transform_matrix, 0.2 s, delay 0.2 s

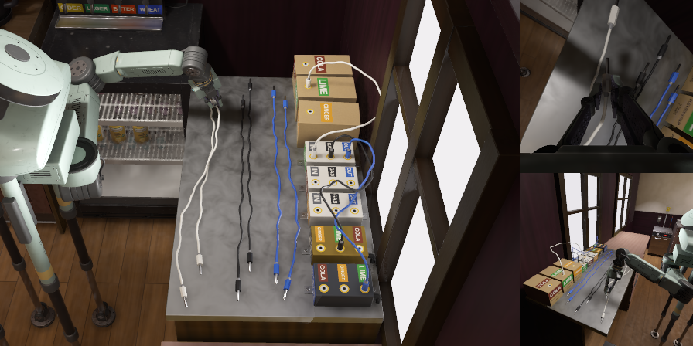R 579 385 68, 18 35 -92, 84 43 32, 15. Base. Camera 693 -1164 1433, 2 67 -74, 100 0 3
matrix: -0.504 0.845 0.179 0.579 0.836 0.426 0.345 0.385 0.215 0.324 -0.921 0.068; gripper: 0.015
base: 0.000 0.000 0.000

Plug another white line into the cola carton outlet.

matrix: -0.684 0.676 0.275 0.628 0.730 0.628 0.270 0.380 0.010 0.386 -0.923 0.079; gripper: 0.000
